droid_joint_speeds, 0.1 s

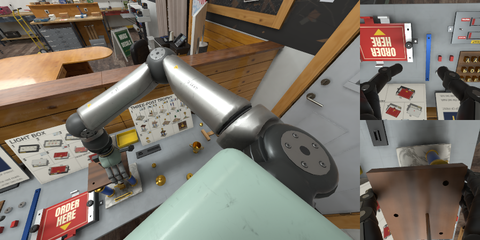R joints 100 5 -112 98 -66 5 17, 468 40 208, 2 4 -100, -97 24 -1, 126, tips 0 -78 144, 23 69 146, 0 69 147, -23 69 146. L joints 116 64 -128 87 -76 12 1, 514 500 262, 0 0 -100, 33 94 0, 55, tips 0 37 144, 23 -102 129, 0 -36 147, -23 -103 129. Torso joints 909. Base. Camera 117 -46 783, 51 -42 -75, -63 -77 0

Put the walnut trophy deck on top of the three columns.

[-0.02, -0.05, -0.01, -0.03, 0.00, 0.00, -0.03, 0.09, 0.000, 0.000, 0.000, 0.000, 0.000, 0.000, 0.000, 0.000, 0.000, 0.000, 0.000, 0.000, 0.00, 0.00, 0.00, 0.00, 0.00, 0.00, 0.00, 0.56, 0.000, 0.000, 0.000, 0.000, 0.000, 0.000, 0.000, 0.000, 0.000, 0.000, 0.000, 0.000, 0.000, 0.000, 0.000, 0.00]
